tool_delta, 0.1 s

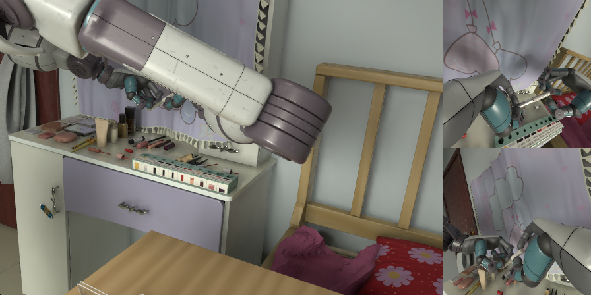R -134 317 1337, -67 53 52, 27 -47 84, 10, tips 24 36 133, 26 80 135, 9 54 92. L -184 360 1371, 63 64 -44, -57 0 -82, 0, tips 25 -44 134, 28 -69 136, 9 -56 78. Base. Camera 551, 3 33 94, 100 -8 0

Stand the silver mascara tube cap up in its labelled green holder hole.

R500501501499502478501t500499500i500500500m500501500 L500500500t501489495i502511493m500500500 B500500500
